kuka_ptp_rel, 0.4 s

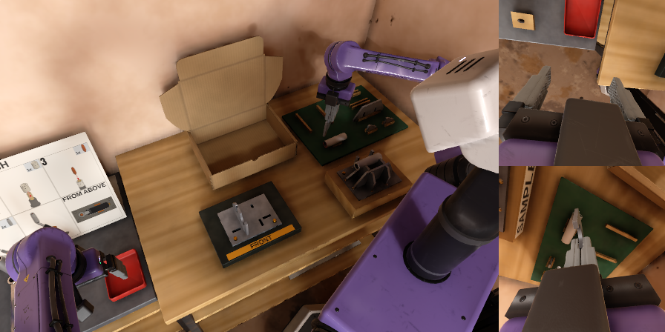R joints 117 81 71 110 -44 -118 -37, 446 -392 136, 0 -1 -100, 96 27 0, 6. L joints 155 47 15 95 -25 -77 10, 523 373 165, 10 -10 -99, -42 -90 5, 94. Torso joints 708. Base. Camera 104 313 860, 44 -43 -79, -74 -67 -4

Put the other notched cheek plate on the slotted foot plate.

R: PTP_REL {A1 -5.41, A2 -10.51, A3 5.74, A4 4.90, A5 0.33, A6 3.83, A7 0.27}
R: GRIP(0.0)
L: PTP_REL {A1 -0.14, A2 0.04, A3 -0.01, A4 0.03, A5 -0.14, A6 0.20, A7 -0.06}
SET_torso({t1 1.3})
